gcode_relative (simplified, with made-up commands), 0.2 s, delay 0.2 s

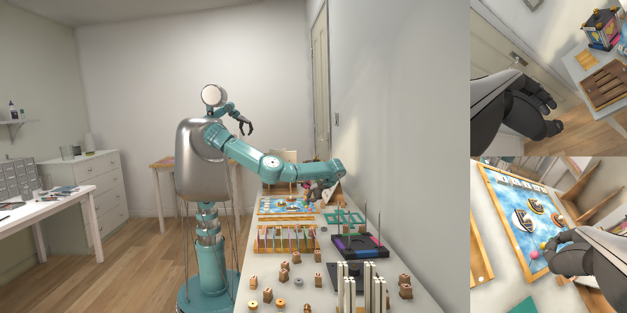R 491 -363 34, -1 1 -100, -18 98 2, 0, tips 33 78 95, 29 100 125, 5 40 64. L 361 399 333, 0 0 -100, -99 17 0, 20, tips 15 -29 124, 21 -64 125, 4 -64 125. Base. Camera -100 -1496 507, 19 97 -17, 98 -20 -8

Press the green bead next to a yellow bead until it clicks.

T1 G91 G1 X2.0 Y13.3 Z-4.3
T1 M100 (index) 0.1 5.8 -2.2
T2 G91 G1 X0.0 Y0.0 Z0.0 A0.0 B0.0 C0.0 S20.0
